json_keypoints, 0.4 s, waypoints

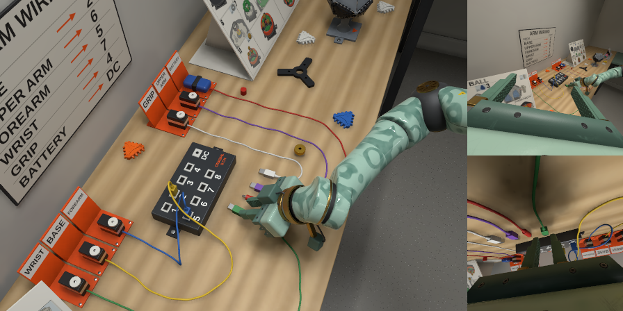R 553 -162 41, 70 -9 -71, 13 99 1, 22. L 454 296 404, 65 -72 -24, -76 -63 -18, 110. Base. Camera 392 231 826, 25 -52 -82, -92 -39 -4
{"right": {"points": [468.9, -151.2, 126.5, 549.8, -182.4, 40.9, 555.2, -140.8, 41.1]}, "left": {"points": [375.8, 382.7, 432.7, 404.6, 255.6, 392.3, 503.2, 337.0, 415.4]}, "base": [0.0, 0.0, 0.000]}

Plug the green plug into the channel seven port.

{"right": {"points": [489.6, -152.4, 103.9, 570.2, -184.2, 18.3, 576.0, -142.7, 18.5]}, "left": {"points": [375.7, 382.7, 432.7, 404.4, 255.5, 392.3, 503.1, 336.9, 415.5]}, "base": [-0.1, 0.0, 0.000]}
